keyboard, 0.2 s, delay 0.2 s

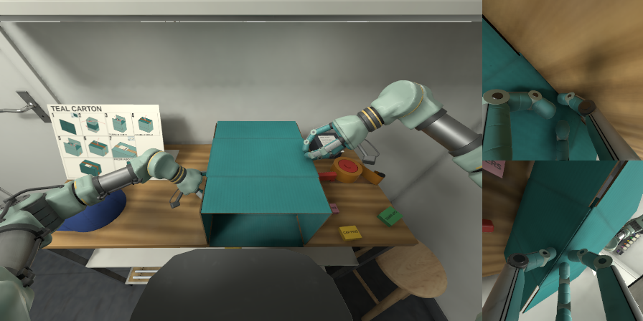R 207 353 384, -71 70 1, -70 -71 0, 19, tips 0 -20 147, 13 11 146, -12 11 146. L -115 564 386, 57 82 12, -82 56 9, 10, tips 0 -1 146, 17 -10 109, -17 -10 109. Base. Head 0 45. Camera 1376, 0 71 71, 100 0 0

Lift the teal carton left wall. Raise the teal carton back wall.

R> a19 f1 l3 x19 L> a38 r32 i2 e2 l7 x1 thumb 0 1 0
